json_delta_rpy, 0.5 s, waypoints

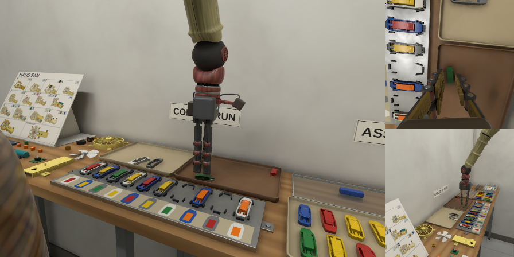R 603 -74 47, 0 0 -100, 99 14 0, 24. Base. Camera 85 -257 267, 90 38 -22, 40 -92 4

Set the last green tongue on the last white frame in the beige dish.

{"arm": {"position": {"x": 0.7, "y": 1.0, "z": -19.6}, "rotation": {"roll": 0.0, "pitch": 0.1, "yaw": 1.2}}}
